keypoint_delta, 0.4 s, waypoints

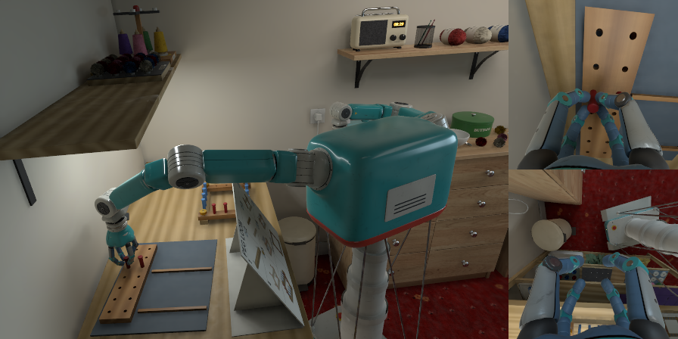R 329 645 1378, 0 100 -2, -55 -2 -83, 40, tips 0 -27 123, 27 0 123, 0 26 123, -26 0 123. L -445 734 886, 0 100 0, 63 0 77, 16, tips 0 13 123, 15 0 123, 0 -16 123, -14 0 123. Base. Camera 792, -2 44 90, 100 5 0

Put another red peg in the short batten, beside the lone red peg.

R500500500502500504497500496t500500500i500500500m500500500r500500500 L500495499491500489511499513t500495499i493500499m500506500r507500499 B500500500
